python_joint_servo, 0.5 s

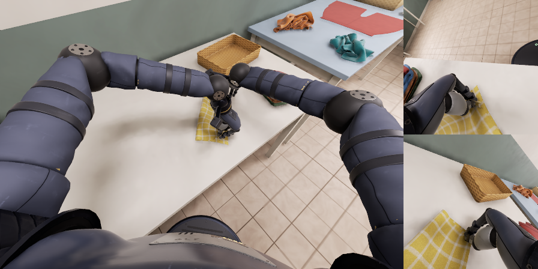R joints 80 12 -98 61 -125 51 -115, 702 -14 32, 0 10 -100, 100 4 0, 0, tips 15 41 124, 21 47 125, 8 49 127, -13 47 122, -28 49 109. L joints 90 16 -108 91 94 -53 -17, 479 -17 31, 1 32 -95, -2 95 32, 0, tips 12 -43 124, 21 -48 125, 5 -50 127, -13 -47 122, -27 -49 110. Torso joints 657. Base. Head 8 56. Camera 121 10 556, 55 8 -83, 14 -99 0
right.servo_j([1.399, 0.202, -1.714, 1.065, -2.179, 0.889, -2.012])
right.gripper.move(0.000)
right.move_thumb(0.015, 0.041, 0.124)
right.move_index(0.021, 0.047, 0.125)
right.move_middle(0.008, 0.049, 0.127)
right.move_ring(-0.013, 0.047, 0.122)
right.move_little(-0.028, 0.049, 0.109)
left.servo_j([1.564, 0.281, -1.893, 1.582, 1.635, -0.930, -0.291])
left.gripper.move(0.000)
left.move_thumb(0.012, -0.043, 0.124)
left.move_index(0.021, -0.048, 0.125)
left.move_middle(0.005, -0.050, 0.127)
left.move_ring(-0.013, -0.047, 0.122)
left.move_little(-0.027, -0.049, 0.110)
torso.move(0.657)
base.move(0.000, 0.000, 0.000)
head.move(0.141, 0.976)

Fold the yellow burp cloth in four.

right.servo_j([1.388, 0.207, -1.721, 1.057, -2.188, 0.876, -2.018])
right.move_thumb(0.020, 0.074, 0.107)
right.move_index(0.019, 0.029, 0.116)
right.move_middle(0.005, 0.037, 0.120)
left.servo_j([1.559, 0.241, -1.908, 1.566, 1.603, -0.933, -0.261])
left.move_thumb(0.020, -0.074, 0.106)
left.move_index(0.019, -0.029, 0.116)
left.move_middle(0.005, -0.037, 0.120)
left.move_little(-0.027, -0.049, 0.109)
